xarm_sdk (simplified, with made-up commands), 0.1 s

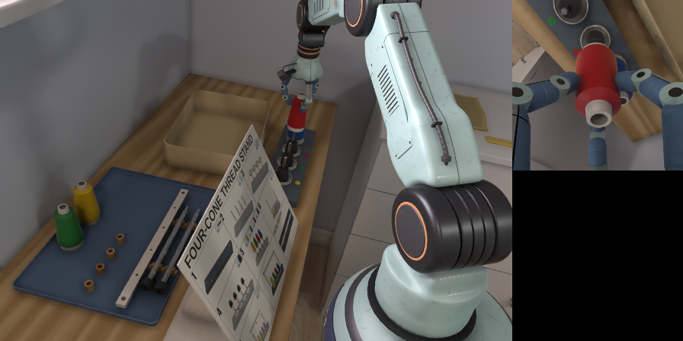R 262 -596 197, -2 -7 -100, 44 -90 6, 38, tips 0 -27 146, 24 13 146, -23 13 146. Base. Camera 185 462 751, 13 -78 -61, -96 -24 10
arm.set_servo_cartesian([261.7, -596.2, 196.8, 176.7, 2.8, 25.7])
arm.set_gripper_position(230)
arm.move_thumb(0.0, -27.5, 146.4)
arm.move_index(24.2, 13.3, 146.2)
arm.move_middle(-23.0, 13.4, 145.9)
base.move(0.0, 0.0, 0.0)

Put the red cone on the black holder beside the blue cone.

arm.set_servo_cartesian([261.7, -596.2, 166.8, 176.8, 2.7, 25.8])
arm.set_gripper_position(141)
arm.move_thumb(0.0, -17.0, 142.7)
arm.move_index(11.6, 5.0, 141.2)
arm.move_middle(-10.1, 6.0, 140.5)
base.move(0.1, 0.1, 0.0)
